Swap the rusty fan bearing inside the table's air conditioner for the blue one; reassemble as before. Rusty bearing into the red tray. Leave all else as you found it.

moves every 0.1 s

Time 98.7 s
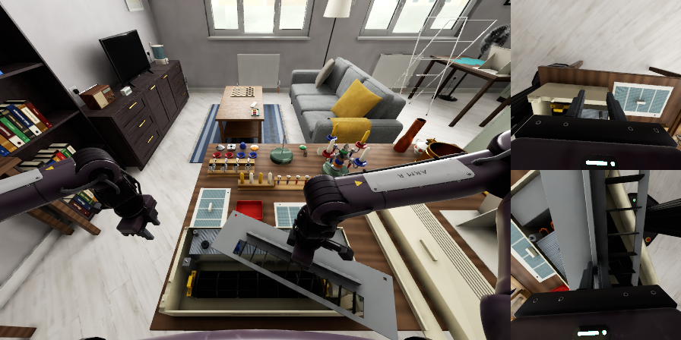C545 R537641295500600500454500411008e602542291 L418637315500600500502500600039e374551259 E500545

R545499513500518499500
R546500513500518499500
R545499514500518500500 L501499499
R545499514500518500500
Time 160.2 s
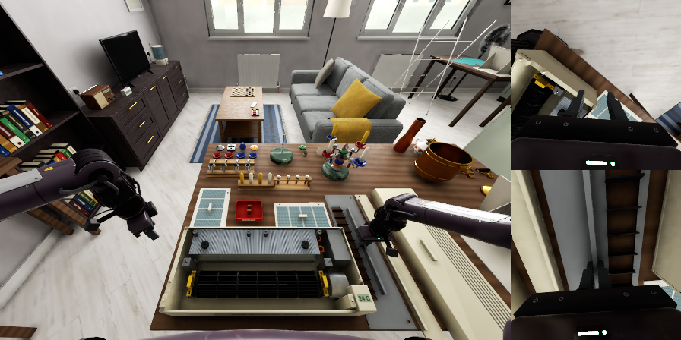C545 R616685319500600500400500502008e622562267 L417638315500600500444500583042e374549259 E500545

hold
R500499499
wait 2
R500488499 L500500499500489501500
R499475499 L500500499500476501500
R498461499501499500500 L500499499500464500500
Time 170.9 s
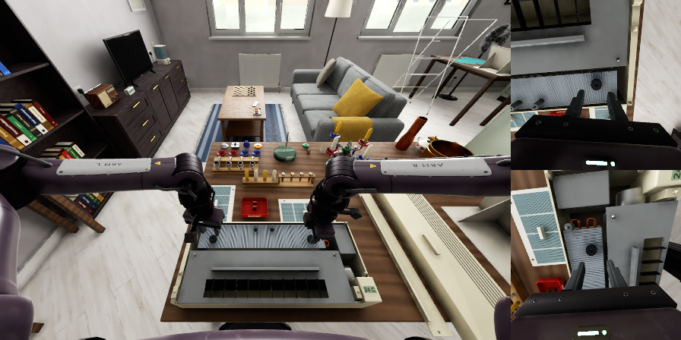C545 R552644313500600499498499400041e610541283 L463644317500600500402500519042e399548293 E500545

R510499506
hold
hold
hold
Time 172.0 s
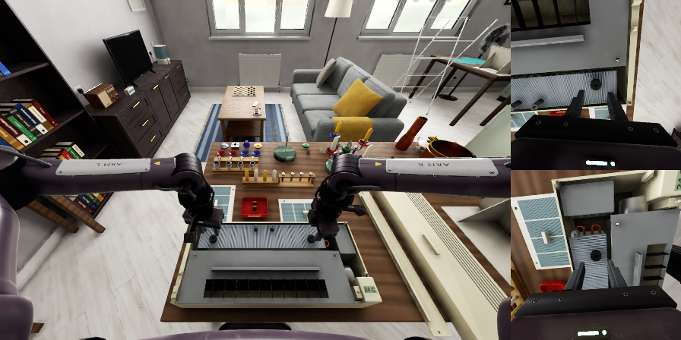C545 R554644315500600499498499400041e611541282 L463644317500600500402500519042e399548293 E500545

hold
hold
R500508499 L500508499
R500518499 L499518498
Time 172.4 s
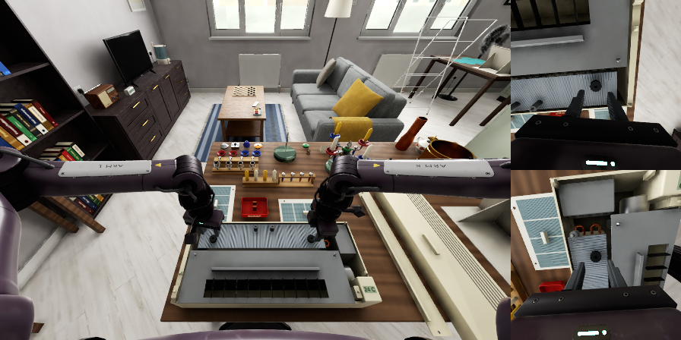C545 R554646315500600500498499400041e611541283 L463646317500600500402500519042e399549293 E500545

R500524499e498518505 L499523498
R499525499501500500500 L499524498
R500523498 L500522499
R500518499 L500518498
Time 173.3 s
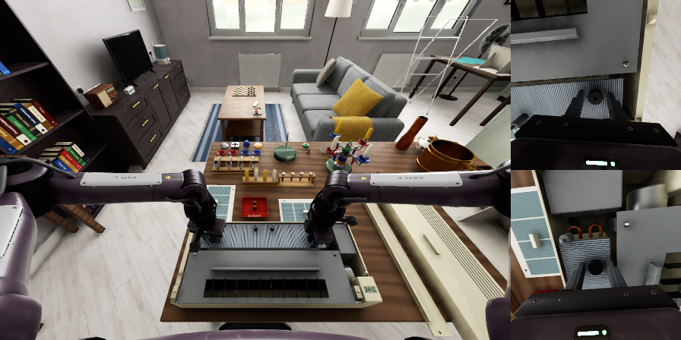C545 R554658315500600500498500400041e609549285 L463658316500600500402500519042e401556294 E500545

R500499499 L500500499500500500460
hold
L500499499500500500465
hold
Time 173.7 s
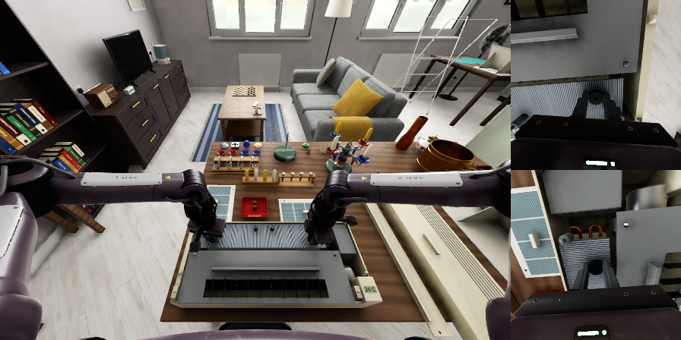C546 R554658315500600500498500400024e609549285 L463658316500600500402500519025e401556294 E500545

hold
hold
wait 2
R500488499 L499490499e499493500
R501476498 L498481497e496488498
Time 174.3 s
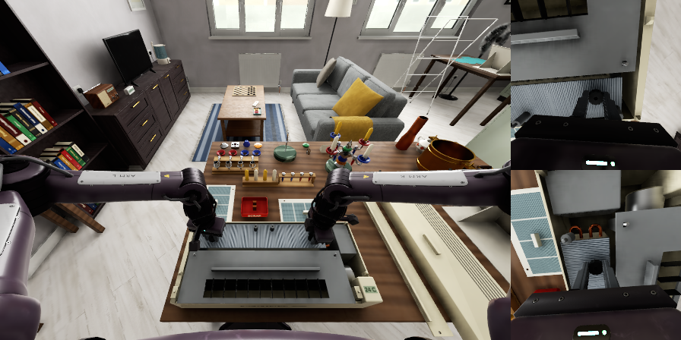C546 R554655315500600500498500400024e610548284 L463656316500600500402500519025e400554294 E500545

R509469491 L491476490e488488492
R520470482 L483477481
R531484474 L475485473
R536501470 L472495470
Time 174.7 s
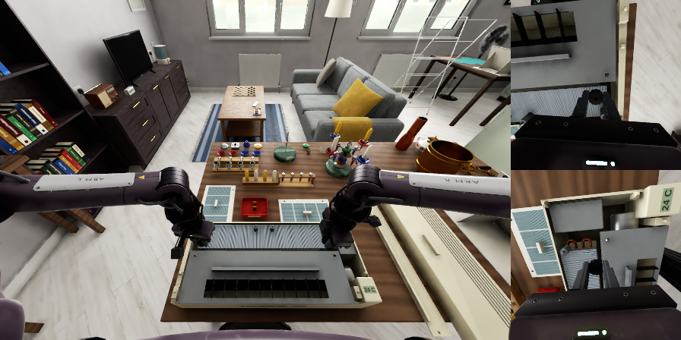C545 R565647307500600500498500400024e619544273 L454649308500600500402500519025e392551287 E500545

R530512476e521516467 L478504477
R519515485e512516479 L486509487e491502491
R509510493 L493508495
hold
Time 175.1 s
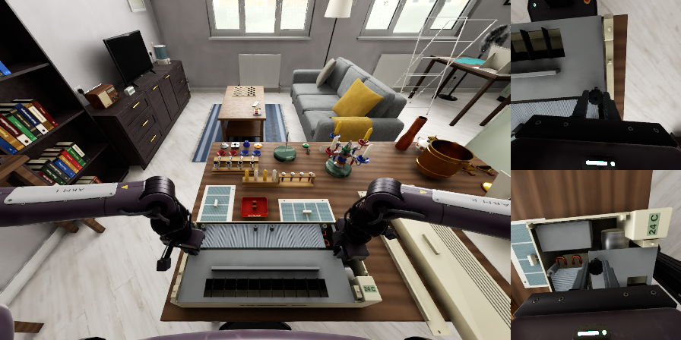C545 R572651301500600500498500400024e625549263 L449651303500600500402500519025e386551281 E500545

R500500499
L500499498
hold
hold
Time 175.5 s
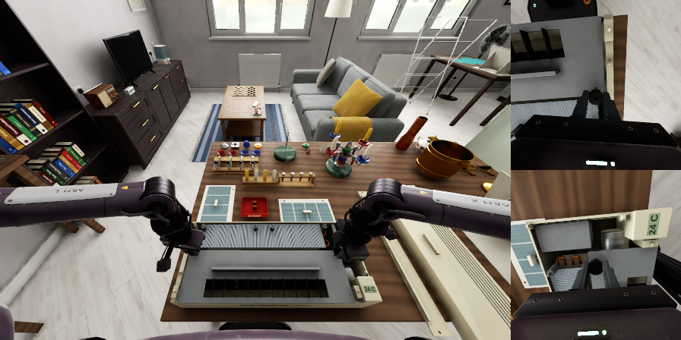C545 R572651301500600500498500400024e625549262 L449651303500600500402500519025e386551281 E500545

hold
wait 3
R499499499
hold
hold
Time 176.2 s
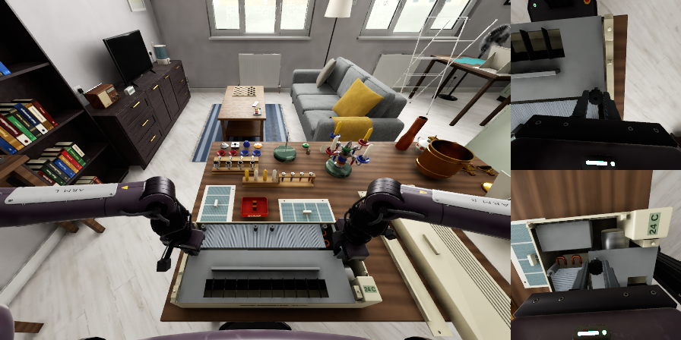C545 R571651301500600500498500400024e625549263 L449651303500600500402500519025e386551281 E500545

hold
R499501499 L499501499
R499503499 L499503498
R500507499 L499507498
R500510499e499506503 L500510499
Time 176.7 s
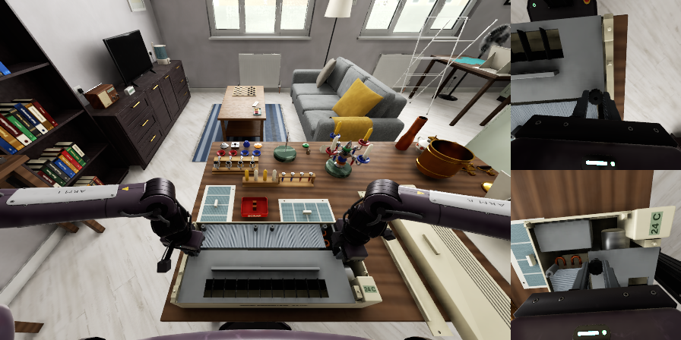C545 R571653301500600500498500400024e625550263 L449653303500600500402500519025e386552281 E500545

R500511499e499508503 L500511500
R500510499e500509502 L500510500
Re499507502 L500506499
R501511499
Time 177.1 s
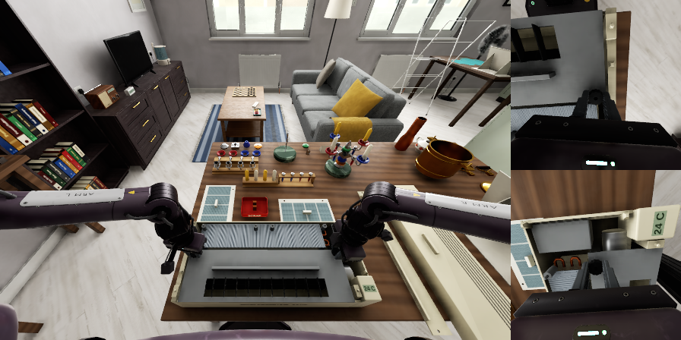C545 R571654302501600501498501400024e625552264 L449657304500600500402500519025e387554283 E500545

hold
hold
R501503499 L499493499
R501496499 L499486499
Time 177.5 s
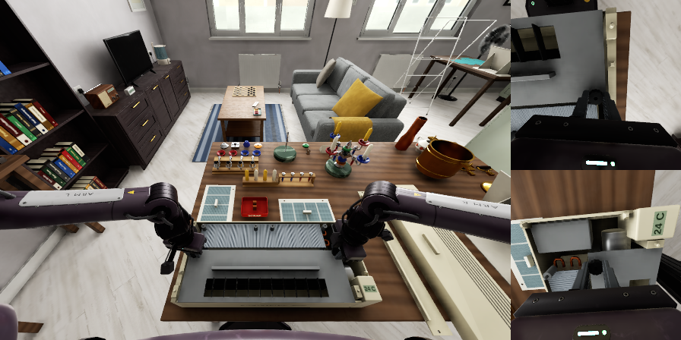C545 R571654301500600500498500400024e625552263 L449656303500600500402500519025e387554282 E500545

R501495499 L499485499
hold
R499497496 L499487499
hold
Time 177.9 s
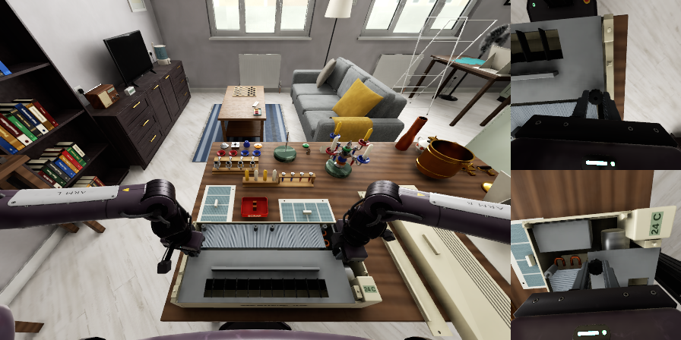C545 R571653301500600500498500400024e625552262 L449653303500600500402500519025e386552281 E500545

hold
R500500501
hold
hold
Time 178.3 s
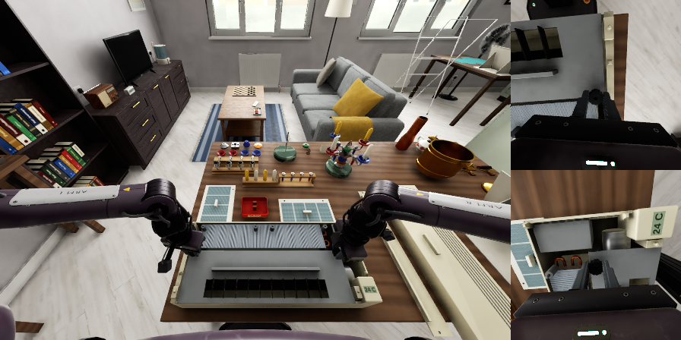C546 R571653301500600500498500400024e625552262 L449653303500600500402500519025e386552281 E500545

L500499497
R500499498
hold
hold
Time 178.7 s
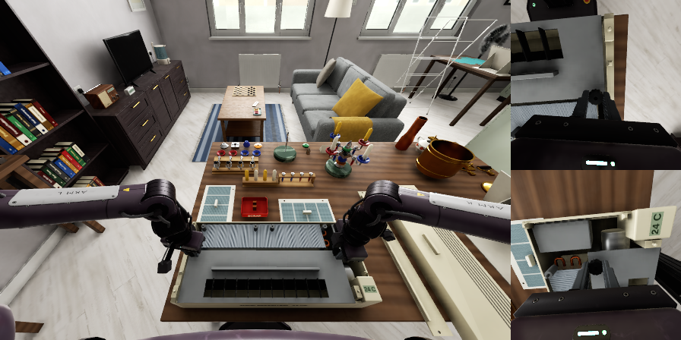C545 R571653301500600500498500400024e625552262 L449653303500600500402500519025e386552281 E500545

R500501500 L501501500
R500502500 L501503500500501500500
R500504500 L500505499
R500506500 L499506499500500500500
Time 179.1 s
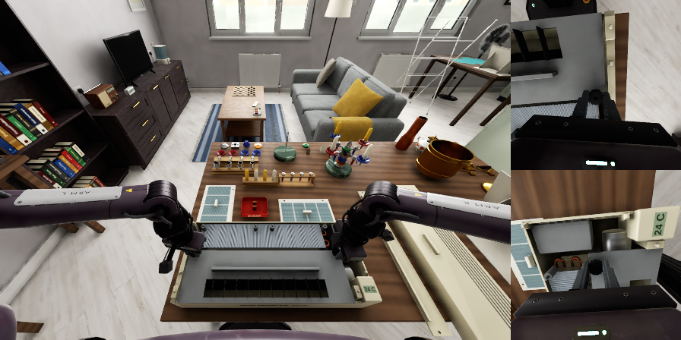C545 R571654301500600500498500400024e625552263 L449655303500600500402500520025e386553282 E500545

R500507499 L499507499
R500509499 L500507499
R500508500
L500501499
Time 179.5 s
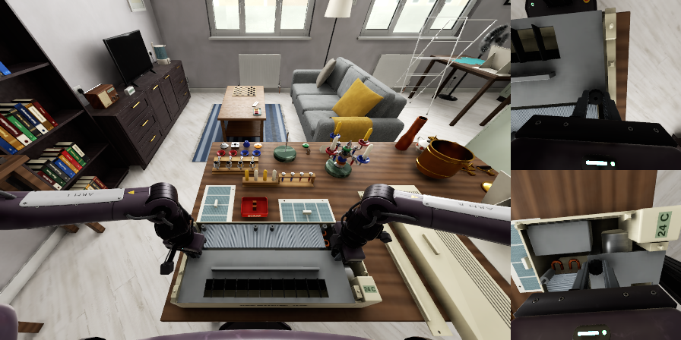C545 R572657301500600499498499400024e625553264 L449657303500600500402500519025e387554282 E500545

hold
hold
R499500500501521500500 L500501499500522500500
R500500500501543500500 L500501499500545500500e503494505
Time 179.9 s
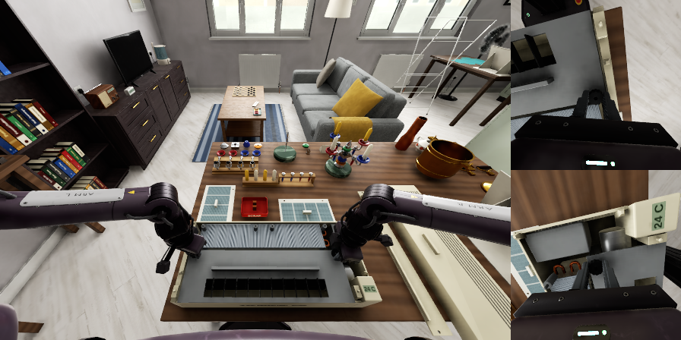C545 R572657301500600500477500403024e625553264 L449657303500600500409500541025e387554282 E500545

R500500500501551501500e499500499 L499501499500553500500
R500500500501551500500 L499501499500554500500
R500500500500551500500 L499501499500554500500
R501500500500552500500 L499501499500554500500e504495505
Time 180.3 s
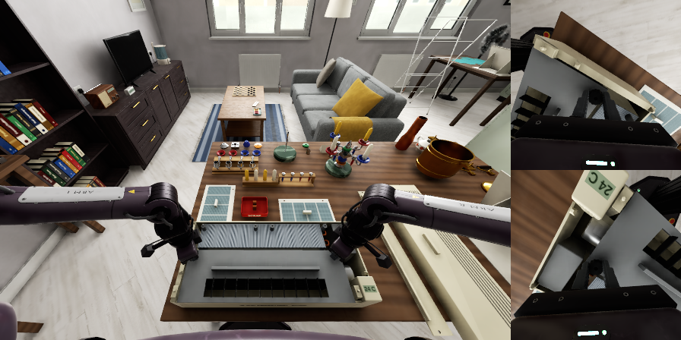C545 R571656301500600499422499438024e625554263 L449656303500600500457500590025e388551283 E500545

R501500500501552500500 L499501500500555500500
R501500500500551500500 L499501500500554500500e500500500
R501500500500551500500 L499501500500554500500
R501500499500551500500 L499501500500554500500
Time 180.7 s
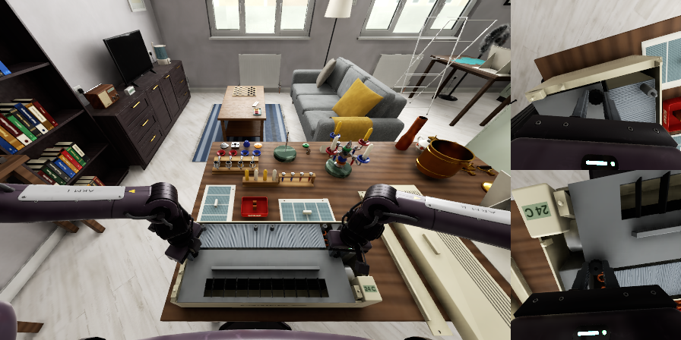C545 R571656301499600500402499519024e626555262 L449656304500600500545500589025e388550284 E500545

R501500499500552500500 L499501500500554500500e501502502
R501500499500552500500 L499501500500554500500
R501500499500551500500 L499501500500553500500
R501500498499551500500 L500501500500553500500
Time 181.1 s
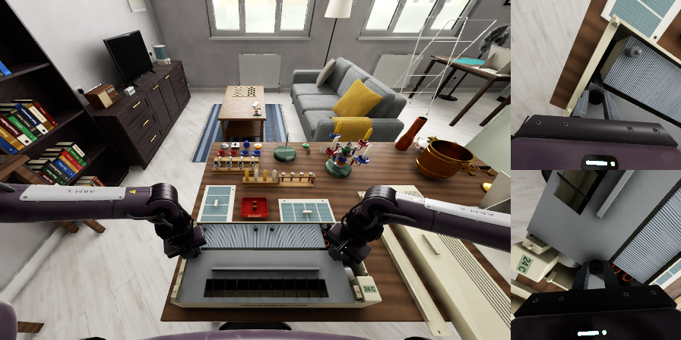C545 R571657301499600500442499582024e626557262 L449657304500600500596500529025e388550284 E500545

R501500498499552500500e499501501 L500501500500554500500e500505498
R501500498499552500500 L500501500500554500500
R501500498499551500500 L500501500500554500500
R500500498499551500500 L500501500500554500500
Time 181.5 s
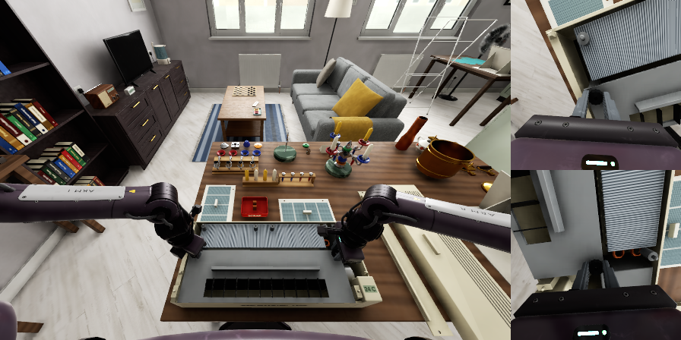C545 R571657301500600500515500599024e626557261 L449656304500600500587500450025e388550284 E500545

R500500498499551500500 L500501500500554500500e501503502
R500500498499551500500 L500501500500554500500
R500500498499551500500 L500501500500554500500
R499500498500551500500 L500501500500554500500e500503500
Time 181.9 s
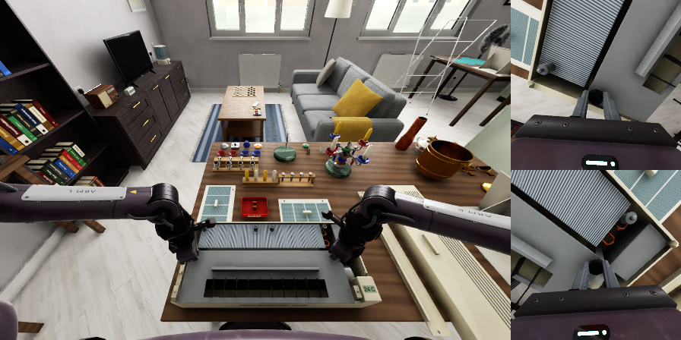C545 R571657301500600501580500560024e626559261 L449657303500600500523500403025e388550284 E500545

R499500498500551500500e500500502 L500501500500554500500
R499500498499551501500 L500501499500554500500
R499500498499550501500 L500501499500553500500
R499501498500547501516 L500501499500550500514
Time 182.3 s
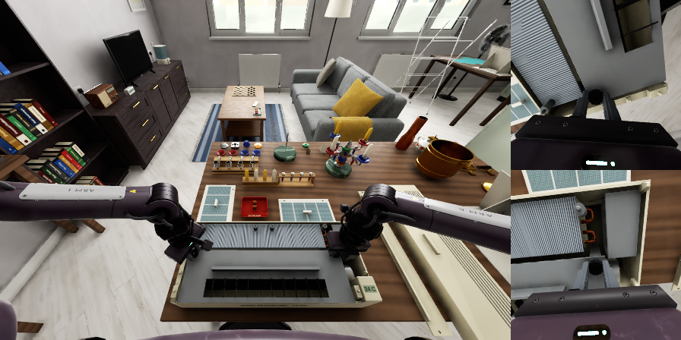C545 R571657301500600500599500488024e626559261 L449656303500600500447500415025e389549284 E500545

R498501498500530501500 L500501500500532500500
hold
hold
R500499500 L500501499
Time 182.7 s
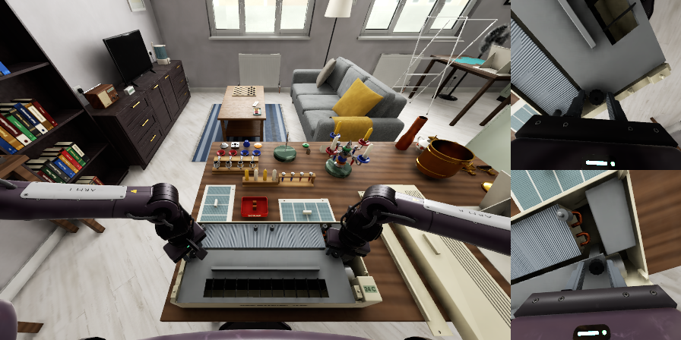C545 R571657301500600500596500471040e626560260 L449657303500600500432500427039e389548285 E500545

R500498500500500500500
R500498499500496500500 L500499498500497500500
R500499499500478500500 L500499499500478500500
R500500499500459500500e499496504 L500499499500458500500e498503499
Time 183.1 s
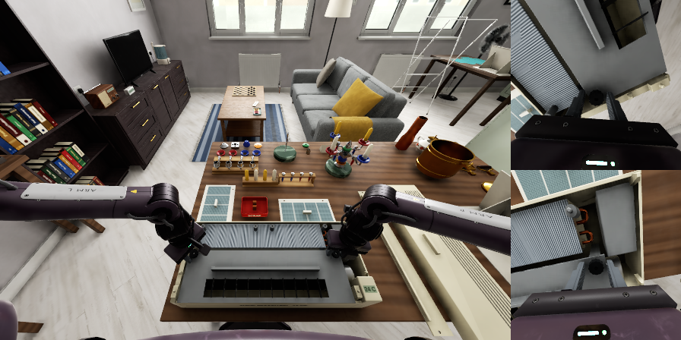C545 R571657301500600500600500493040e626560260 L449657303500600500450500413039e389549285 E500545

R499500500500450500500 L499500499500450500500
R499499500501448500500 L499500500500449500500
R500499498501448500500 L499500500500448500500
R501499498500448500500 L500499499500447500500e498505499
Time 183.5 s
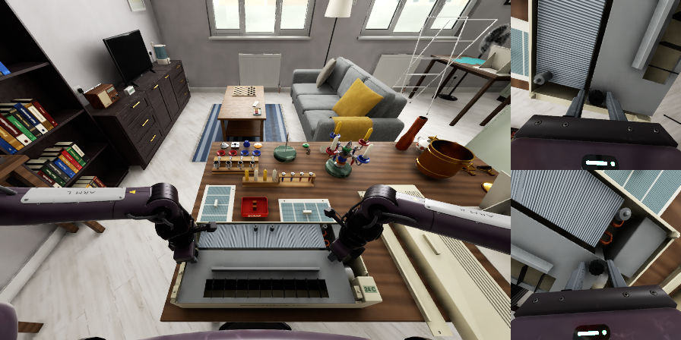C545 R571657301499600500575500566040e626559261 L449657303500600499526499403039e388552283 E500545

R500500499500448500500 L500499498500448500500
R500500499500448500500 L500500499501448500500
R500500499500448500500e500497503 L499501499500448500500
R500499499501448500500 L499500500500448500500e500503500
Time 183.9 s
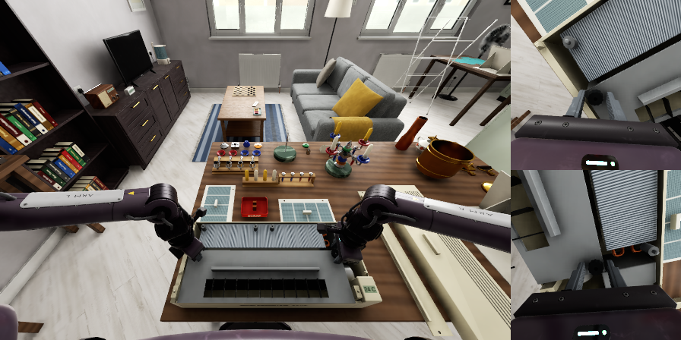C545 R571657301499600500506500600040e626557261 L449657303501600500587499451039e386554282 E500545

R499499499501448500500 L499499499500448500500
R500499499500448500500 L500499499500448500500
R500500499500448500500 L500500499500448501500
R500500499501448500500e498495504 L500500499500448501500
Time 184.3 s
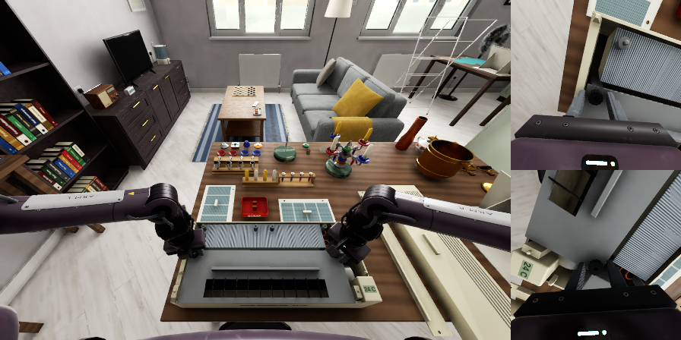C545 R571657301499600500434500575040e626557262 L449657303500600500596500527039e386557281 E500545

R500499499501448500500 L500499499500448500500
R500499500500448500500 L499499499501448500500e499502499
R500500499500449500500 L499500499501448500500
R500499499501449500500 L500500499500448500500
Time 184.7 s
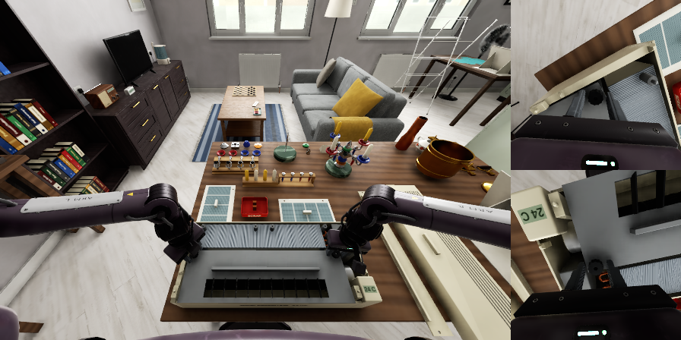C545 R571657301499600500400499506040e625555263 L449657303500600501548500587039e385558280 E500545

R500499499501448500500 L500500499499448500500
R500499499500448500500 L500499500500448500500e501503501
R500499499500448500500 L499499499500448500500
R500499499500448500500e499496504 L499499499500448500500
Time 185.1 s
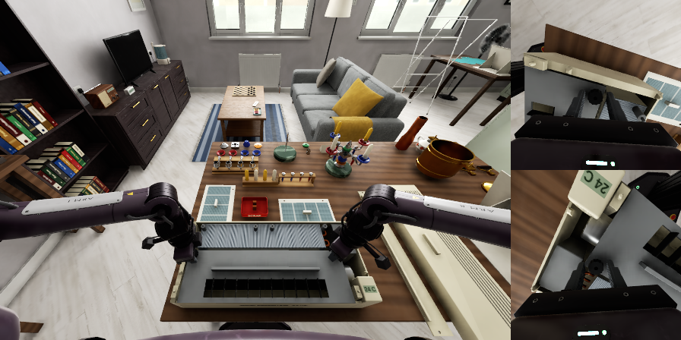C545 R571657301500600500419500441040e625554263 L449657303500600500482500598039e385560279 E500545

R500500499500448500500 L500500499500448500500
R499500500501448500500 L500500499500448500500
R500500499500448500500e498496503 L499500499500448500500e501503500
R500499499500452500500 L499500499500452500500
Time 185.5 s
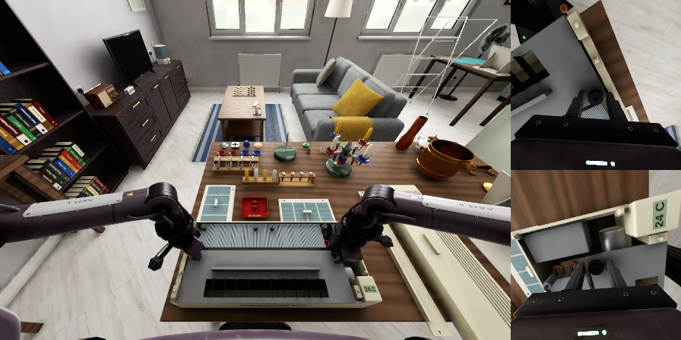C545 R571657301500600500485500401040e625553264 L449657303500600500417500556039e385562279 E500545

R500499499500470500500 L500499499500470500500
L500499499500489500500
hold
R500499499500500500460 L500500499500500500460
hold
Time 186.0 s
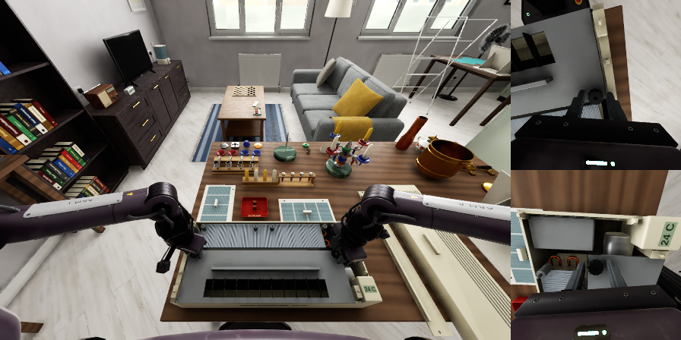C545 R571657301500600500512500401040e625552264 L449657303500600499405500532039e385563278 E500545

hold
hold
hold
hold
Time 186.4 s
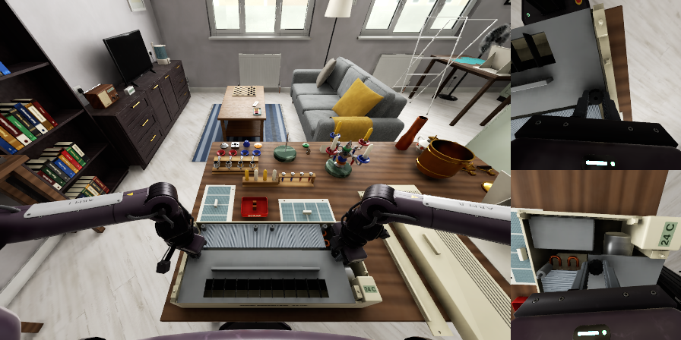C545 R571657301500600500512500401026e625552264 L449657303500600499405500532024e385563278 E500545

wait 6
R499500500
hold
hold
R499500500500522500500 L499499499500523500500
R499500500501544500500 L499499499500544500500
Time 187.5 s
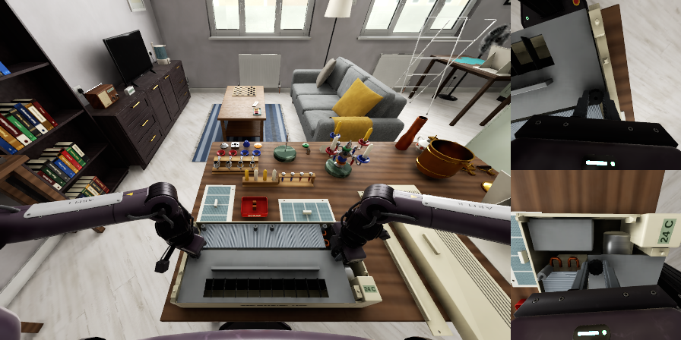C545 R571657301500600499499499400026e625553264 L449657303500600499410500544024e385563278 E500545

R499500500501552500500e500501500 L499499499500552500500e502494504
R499500500500552500500 L499499499500552500500
R499500500500552500500 L499499499500552500500
R499500500500553500500 L499499499500552500500
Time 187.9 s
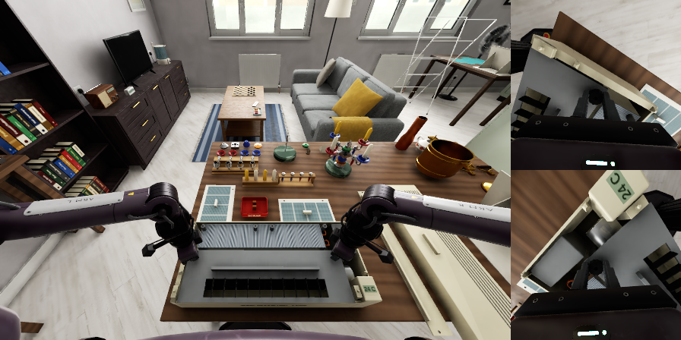C545 R571657301500600500429500429026e625554263 L449657303500600500468500595024e385561280 E500545

R499500500500553500500 L499499499500552500500e501494503
R499500500500552500500 L498499499500552500500
R499500500500552500500e501500501 L498499499500553500500
R499500500500553500500 L498499500500553500500
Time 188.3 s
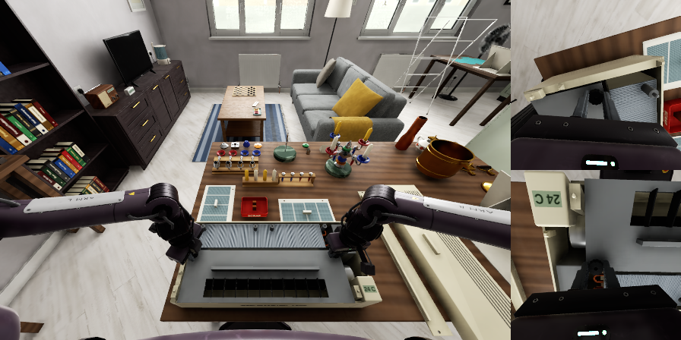C545 R571657301500600500400500491026e625555263 L449657303499600500535501594024e386559280 E500545

R499500500500553500500 L498499500500552500500
R499500500500552500500 L498499500500552500500e501492503
R499500500500552500500 L498499500500552499500
R499500500500552500500 L498499500500552499500
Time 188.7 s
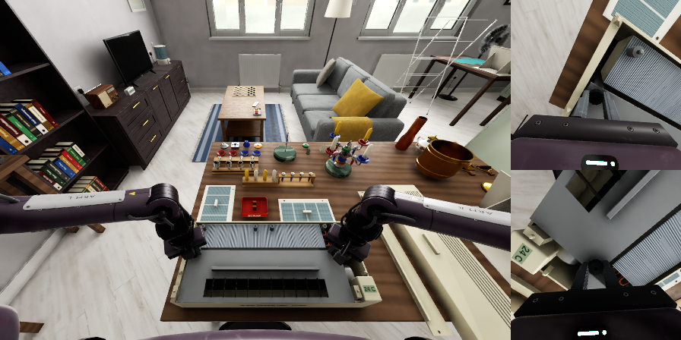C545 R571657301500600500430500572026e625557262 L449657303499600500595501531024e386557281 E500545

R499500500500552500500e501500501 L498499500500552499500
R500500500500552500500 L499499501500552499500
R500500500500552500500 L499499501500552500500e502494503
R500500500500552500500 L499499501500552500500
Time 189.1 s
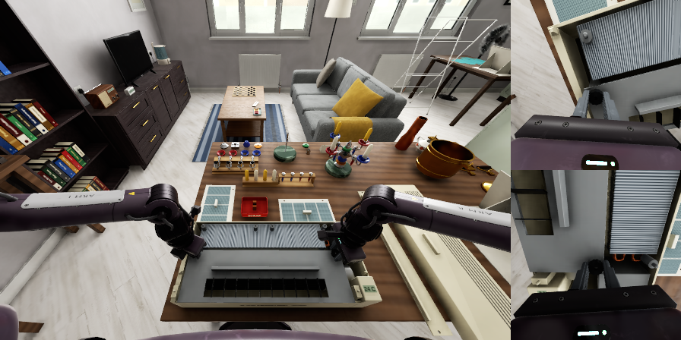C545 R571658301500600500502500600026e626557262 L449658303500600501589501454024e387555282 E500545

R499500500500552500500 L499499501500552500500
R499500500500552500500 L499499501499552500500
R499500500500552500500e499503502 L499499501499552500500e504491504
R500500500500552500500 L500499500499552500500
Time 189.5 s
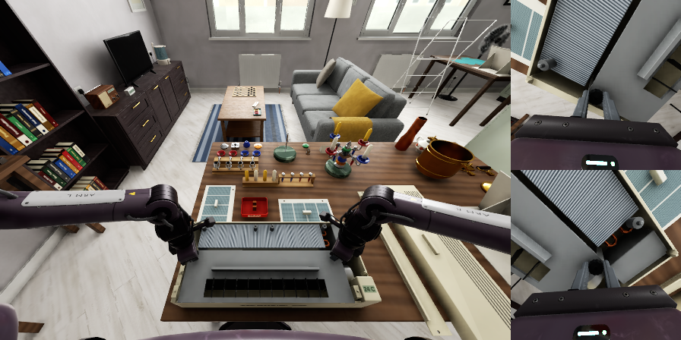C545 R571658302500600500572500569026e625559262 L449658304500600501530501405024e387553283 E500545

R500500500500552501500 L500499500499552500500
R500500500500552500500 L500499500499552500500e504491504
R499500500500552500500 L500499500499552500500
R499500500500549500514e501500501 L500499500499549500516
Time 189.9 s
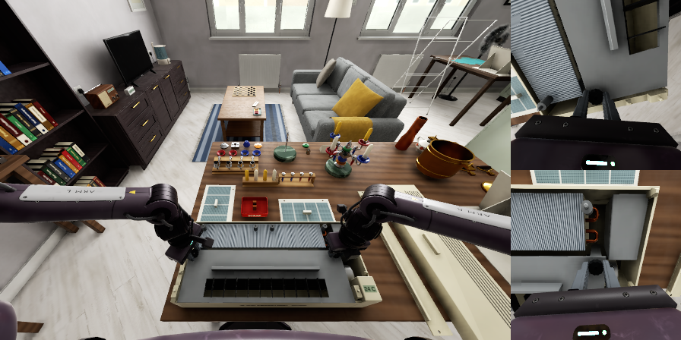C545 R571657301500600500600500498026e626560261 L449657304500600500454500411024e388549284 E500545

R499500500500530500500 L500499500499530500500
R499500500500510500500 L500499500500510500500
hold
hold
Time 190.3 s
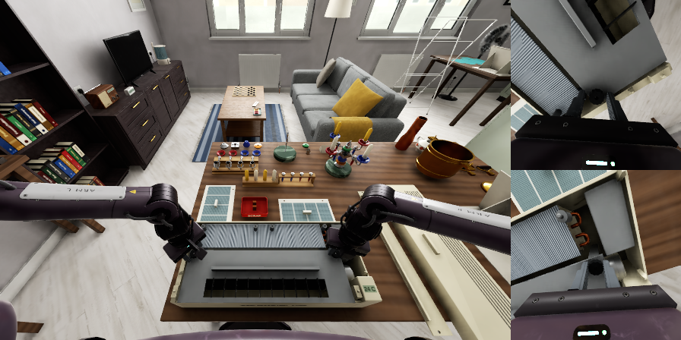C545 R571657302500600500596500471033e626560261 L449657304500600500432501427040e389548285 E500545

hold
R500500498500496500500 L499500498500497500500
R500500498501478500500 L500499498500478500500
R500499498501459500500 L500499498500458500500
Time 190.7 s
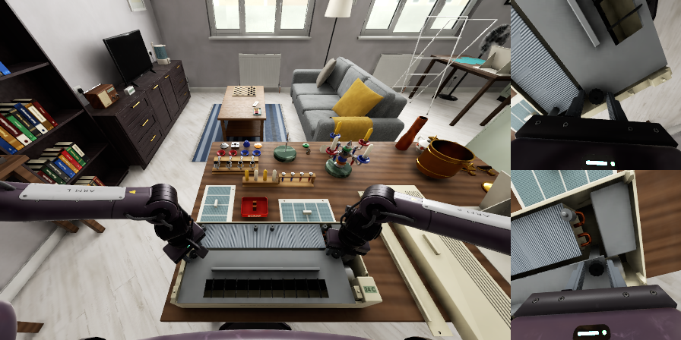C545 R571658301500600500599500485040e626560261 L449657303500600500443500418040e389549284 E500545

R500499498500450500500 L500500499500450500500
R500499499500448500500e498496504 L499500500500449500500e499505501
R500499500500448500500 L499500499500448500500
R500499500500448500500 L500499499500448500500
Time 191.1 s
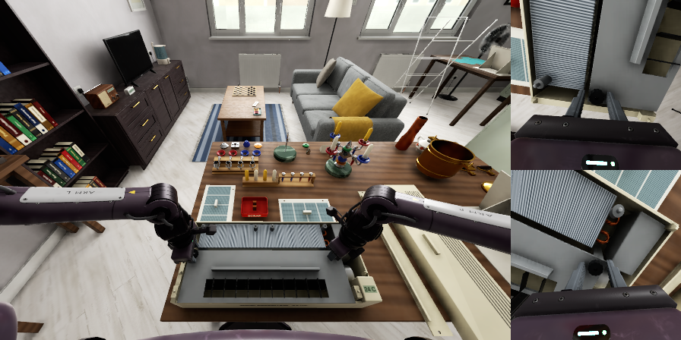C545 R571657301500600500581500558040e626558261 L449657303500600500516500401040e388551283 E500545

R500500499500448500500 L500499499500448500500
R499499499501448500500 L500500499501448500500e498505499
R499499499501448500500 L500500499501448500500
R500499499500448499500 L500499499500448500500
